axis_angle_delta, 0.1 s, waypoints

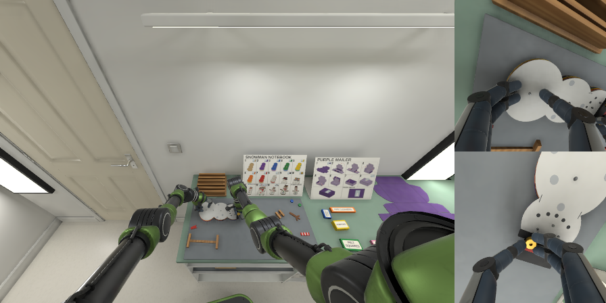R 541 -184 910, 2 0 -100, 98 20 2, 8, tips 0 -15 145, 12 11 146, -12 11 146. L 628 14 909, 1 -21 -98, 2 -98 21, 28, tips 0 23 145, 12 -22 146, -12 -23 146. Base. Camera 115 -18 1849, 72 -16 -68, -21 -98 0

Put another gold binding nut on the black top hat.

right position: -0.1 0.1 0.0; rotation: 0.01 0.01 -1.00 67.2; gripper: 0.0; thumb: 0.0 1.0 -0.3; index: 0.0 -0.7 -0.3; middle: 0.0 -0.5 -0.1
left position: -0.1 0.0 -0.2; rotation: 0.10 0.76 -0.65 0.3; gripper: 3.1; thumb: 0.0 0.0 0.0; index: 0.0 -0.1 0.0; middle: 0.0 -0.4 0.2
base: 0.0 0.0 0.0
